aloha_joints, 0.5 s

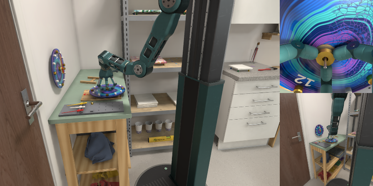R joints 59 21 83 -28 -76 -134, 277 -423 898, 0 1 -100, 26 97 1, 24, tips 0 -23 137, 17 10 136, -15 9 137. Torso joints 772. Base. Camera 582 684 1330, -41 -83 -38, -89 45 0
[1.030, 0.362, 1.452, -0.490, -1.325, -2.337, 0.16, 0.000, -0.023, 0.137, 0.017, 0.010, 0.136, -0.015, 0.009, 0.137, 0.772, 0.000, 0.000, 0.000]

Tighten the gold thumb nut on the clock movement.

[0.997, 0.619, 1.007, -0.665, -1.866, -1.298, 0.05, 0.000, -0.018, 0.135, 0.013, 0.007, 0.135, -0.013, 0.007, 0.134, 0.772, 0.000, 0.000, 0.000]
